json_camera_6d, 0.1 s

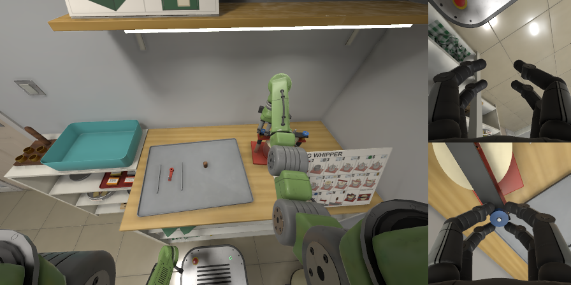R 257 -62 774, 0 64 77, -48 68 -56, 14, tips 18 -15 146, 18 15 147, -18 15 147, -18 -15 147. L -261 684 831, -23 70 67, -45 54 -71, 40, tips 18 28 147, 18 -28 147, -18 -28 147, -18 28 147. Base. Camera 1622, 0 -64 -77
{"right": {"position": [0.257, -0.062, 0.774], "rotation": [0.879, 0.366, -0.305, -0.476, 0.677, -0.562], "gripper": 0.014, "thumb": [0.018, -0.015, 0.146], "index": [0.018, 0.015, 0.147], "middle": [-0.018, 0.015, 0.147], "ring": [-0.018, -0.015, 0.147]}, "left": {"position": [-0.261, 0.684, 0.831], "rotation": [0.861, 0.471, -0.193, -0.452, 0.535, -0.713], "gripper": 0.040, "thumb": [0.018, 0.028, 0.147], "index": [0.018, -0.028, 0.147], "middle": [-0.018, -0.028, 0.147], "ring": [-0.018, 0.028, 0.147]}, "base": [0.000, 0.000, 0.000]}

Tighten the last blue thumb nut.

{"right": {"position": [0.257, -0.062, 0.774], "rotation": [0.878, 0.367, -0.308, -0.479, 0.676, -0.561], "gripper": 0.006, "thumb": [0.018, -0.011, 0.146], "index": [0.018, 0.010, 0.146], "middle": [-0.018, 0.010, 0.146], "ring": [-0.018, -0.010, 0.146]}, "left": {"position": [-0.262, 0.684, 0.831], "rotation": [0.861, 0.470, -0.193, -0.452, 0.535, -0.713], "gripper": 0.040, "thumb": [0.018, 0.028, 0.147], "index": [0.018, -0.028, 0.147], "middle": [-0.018, -0.028, 0.147], "ring": [-0.018, 0.028, 0.147]}, "base": [0.000, 0.000, 0.000]}
